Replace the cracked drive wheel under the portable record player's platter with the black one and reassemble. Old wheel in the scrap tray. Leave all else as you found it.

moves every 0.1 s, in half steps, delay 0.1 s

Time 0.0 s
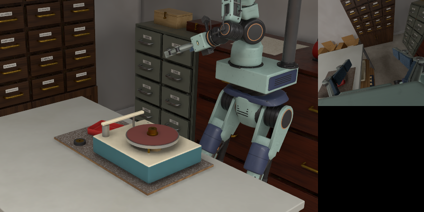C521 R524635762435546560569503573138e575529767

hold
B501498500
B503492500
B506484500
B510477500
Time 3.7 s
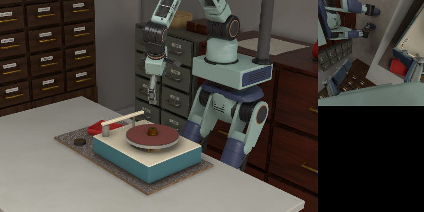C521 R502658713504589546469545416138e535548746

R484510388479580529500e513532455
R487506389481576527500e515532458
R490500389481572525500e518530461
R493496396480566520500e520528464
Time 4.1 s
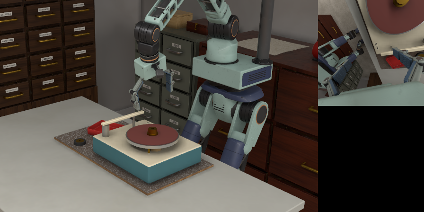C521 R498659685507596528415520451138e539558733

R496492400481562517500e522526466
R501492406482554516500e521522471
R503490412483548513500e520522474
R506488422485540509500e520520477
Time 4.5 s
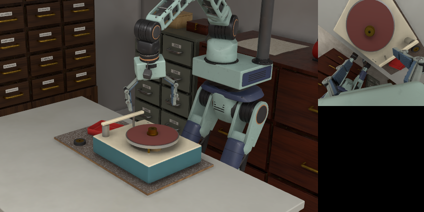C521 R498657664504599512401505490138e543564725

R507488434486534508500e518516481
R509488443488530507500e516512485
R510490454490522503500e514510489
R507492467491516502500
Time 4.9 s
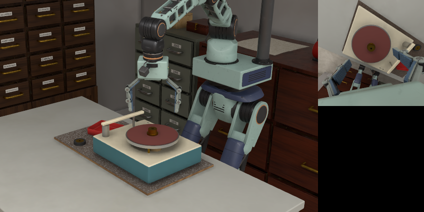C521 R499655653501600504401500511138e546567722

R506496478494510502500
R503498488497506502500
hold
hold
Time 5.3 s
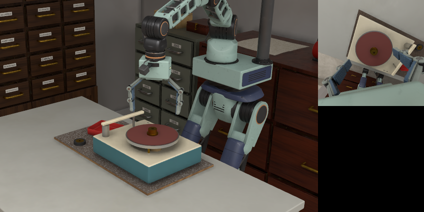C521 R500654648499600500402499518138e547568721

hold
hold
R498510504499500498460
R495522509499500498460
R491536515502500499460
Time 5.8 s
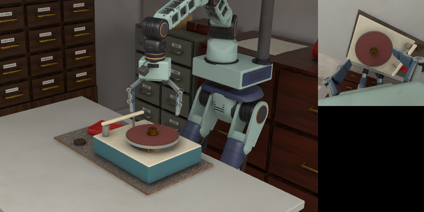C521 R500656649500600500402500518129e547568721

R489544516500500500460
R491544512500500500460
R495534509500500500460
R498528504500500500460
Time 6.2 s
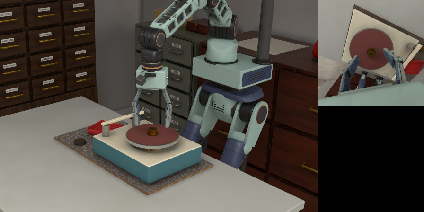C521 R498665652500600500402500518073e546569720

R500524500500500500468
R500512500
R500504500
hold
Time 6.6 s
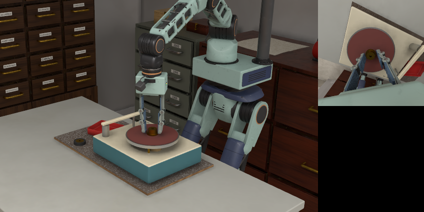C521 R498668652500600500402500518041e546570720

R500500500500500500476
hold
hold
hold
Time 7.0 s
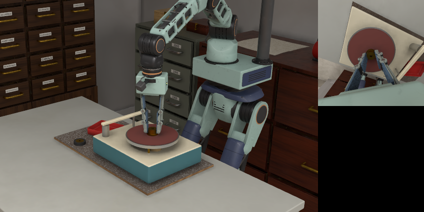C521 R498668652501600500402501517029e546570720

hold
hold
R498498501500478500500
R498498501498454501500
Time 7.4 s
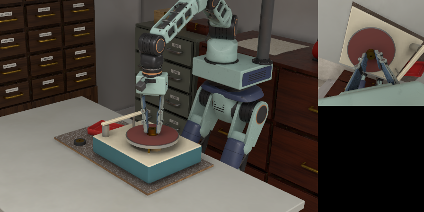C521 R498668652501600500401501512029e546570720

R498498501498424501500
R497498500497400500500
R497498500497392500500
R497498500497388500500
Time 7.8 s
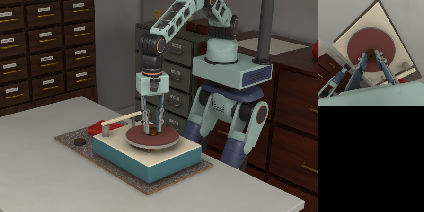C521 R498668652500600500410500456029e543570721

R497498500497388500500
R497498500497386500500
R497496500497386500500
R497496500497388500500
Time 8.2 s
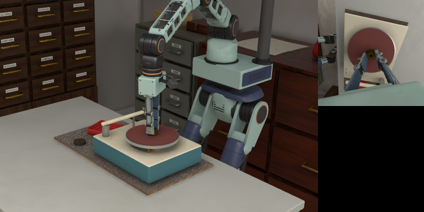C521 R498668652500600501483501401029e538570724

R497496500496390501500
R497496500494388499500
R497496500496386498500
R497496500497388500500
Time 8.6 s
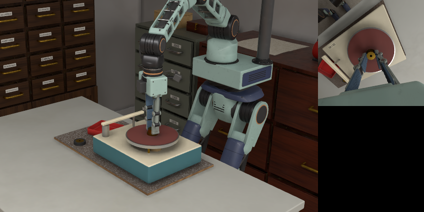C521 R498668652500600501552501415029e535569726

R496496498497388500500
R496496498496388498500
R496496498496388498500
R496494498496388498500
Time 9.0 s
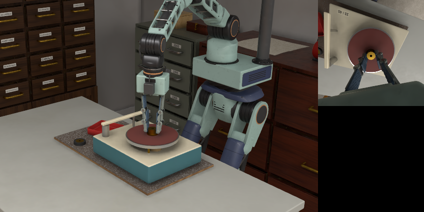C521 R498668652499600500600501493029e529570729

R496494498497388500500
R496494498497388500500
R496494498497388500500
R496494498497388500500
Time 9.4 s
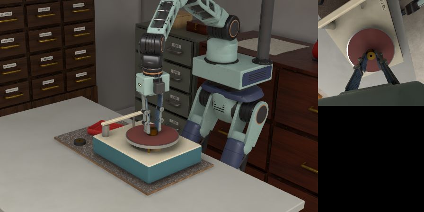C521 R498669652500600500572500569029e524571731

R496494498497390500500
R496494498497390500500
R497492500496388501500e473510514
R497492500496386501500
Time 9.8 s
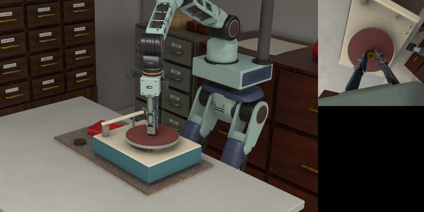C521 R498669652500600501498499600029e520574733

R497492500494386499500
R497492500496392498500
R497492500497414500500
R497492500497440500512
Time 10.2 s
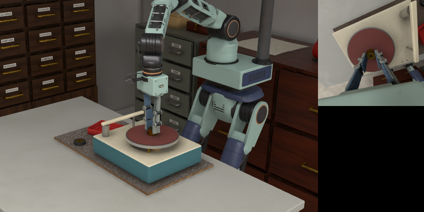C521 R498669652500600500429500570029e516577735

R496492501497470500500
R498496501500492500500
R502502499500518500500
R503502498500544500500
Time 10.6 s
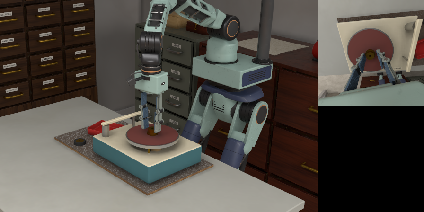C521 R498668652500600500421500562041e515577735

R501500502502574499500
R500500500502600499500
R502502499502610499500
R502500499503612500500
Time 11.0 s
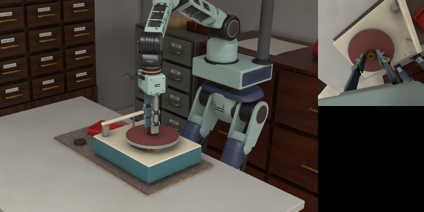C521 R498668652501600499481501598041e519574734

R500500500503610500500
R500500500501612502500
R501500502501610502500
R501500502503612500500
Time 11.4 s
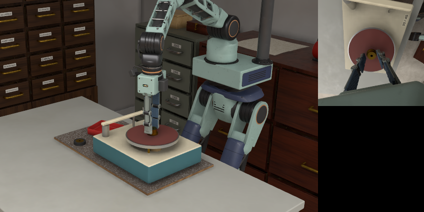C521 R498668652499600500560501580041e524571732

R502502499502612499500e514498492
R499500498502612499500
R500500500503612500500
R500500500503610500500
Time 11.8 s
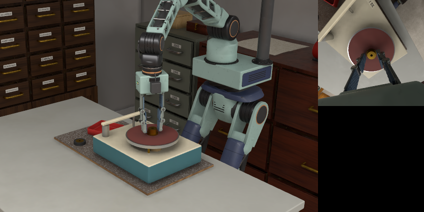C521 R498668652500600500600500509041e527570730

R503502500501610502500
R500500500501610502500
R500500500502612499500
R500500500502612499500
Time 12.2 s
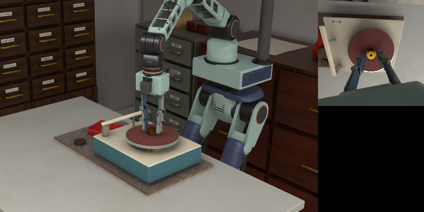C521 R498668652500600500574500433041e532569727

R500500500503612500500
R500500500503610500500
R500502500501610502500
R500502500501612502500
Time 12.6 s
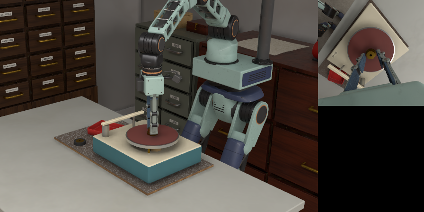C521 R498668652500600500499500400041e537569725

R500500500503610500500
R500500500503610500500
R500500500501610502500
R501500502501610502500
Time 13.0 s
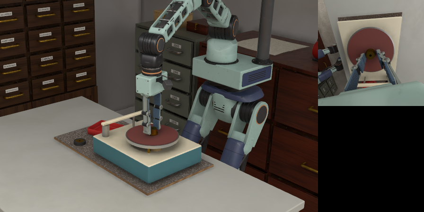C521 R498668652500600500426500433041e542570722

R500500500502614499500
R500502500502610499500
R500502500501586502500
R500500500501558502476
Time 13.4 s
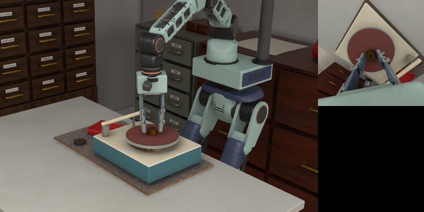C521 R498668652501600500400501497041e545570720

R500500500500532500500
hold
hold
hold
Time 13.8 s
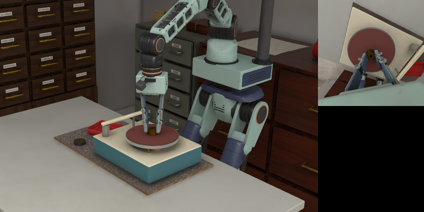C521 R498668652501600499401501517027e547570720

hold
hold
R498500501500480500500
R498500501500454500500
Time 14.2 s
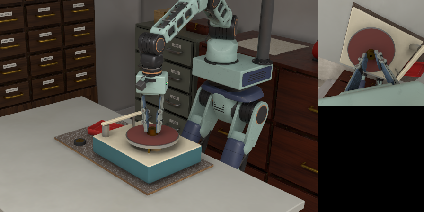C521 R498668652501600500401501515027e546570720

R498500501500424500500
R498500501498402501500
R498498501497390500500
R498498501497386500500
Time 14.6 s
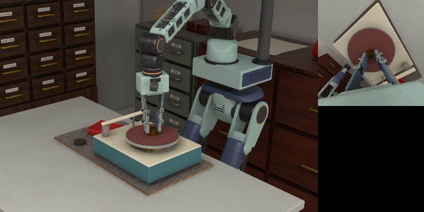C521 R498668652500600500415500448027e543570721

R497498500497386500500
R496498501497388500500
R496498501497388500500
R496498501497386500500e469496516
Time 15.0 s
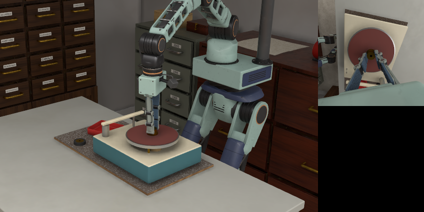C521 R499668652500600501482501402027e539569724

R496498501497386500500
R494498499496388498500
R496496498496388498500
R496496498496386498500
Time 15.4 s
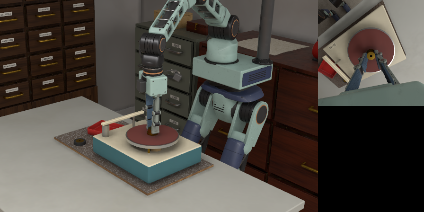C521 R499668652500600501561501421027e533569726

R496496498496386498500
R496496498496388498500
R496496498496388498500
R496496498496388498500
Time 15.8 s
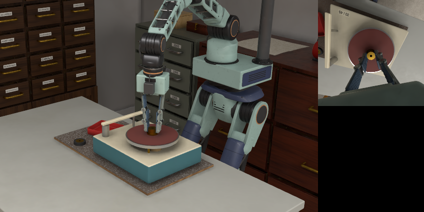C521 R498668652499600501600501492027e529570729

R496496498496386498500
R496496498496388498500
R496494498496388498500
R498494497496386498500
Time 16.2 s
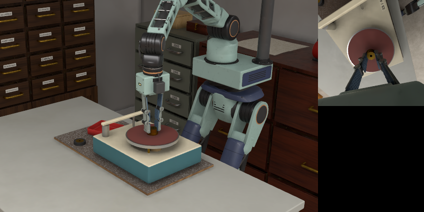C521 R498668652499600500579500561027e526571731

R498494497497388500500
R498494497497386500500
R497494500497386500500
R497494500496388498500
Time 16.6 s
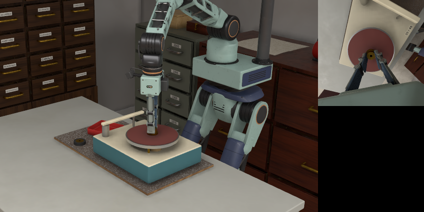C521 R498668652500600501508499600027e521573732

R497494500496388498500
R497494500496392498500
R497492500494412499500e478508514
R497494500497442500514e483508513
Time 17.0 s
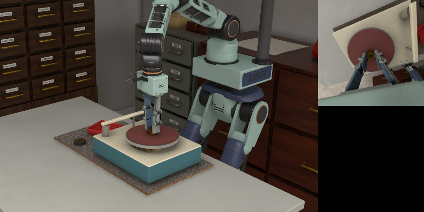C521 R498668652500600501434499575027e517576734

R497494500497468500500
R498496501499490498500
R500500500499518498500
R502500499499544498500
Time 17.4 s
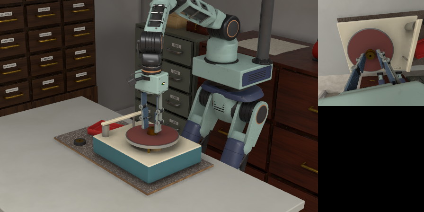C521 R498667652500600500424500565041e515577735

R503500500500574500500
R503500500503598500500
R502502499503610500500
R500500497502612499500
